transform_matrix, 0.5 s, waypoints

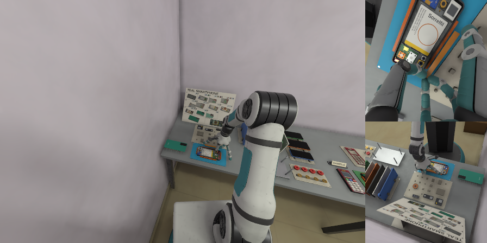R 528 -95 27, -5 9 -99, 76 -65 -10, 5, tips 0 -11 133, 101 -33 138, 7 9 133, -6 7 133, -102 -33 138. Base. Camera 25 184 780, 73 -2 -69, -3 -100 0
matrix: 0.653 0.756 -0.051 0.528 0.757 -0.647 0.088 -0.095 0.033 -0.096 -0.995 0.027; gripper: 0.005; thumb: 0.000 -0.011 0.133; index: 0.101 -0.033 0.138; middle: 0.007 0.009 0.133; ring: -0.006 0.007 0.133; little: -0.102 -0.033 0.138
base: 0.000 0.000 0.000

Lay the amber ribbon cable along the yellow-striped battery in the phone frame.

matrix: 0.665 0.742 -0.086 0.472 0.747 -0.656 0.112 -0.053 0.026 -0.139 -0.990 0.021; gripper: 0.000; thumb: 0.000 -0.007 0.131; middle: 0.006 0.007 0.132; ring: -0.004 0.005 0.131; little: -0.103 -0.033 0.137
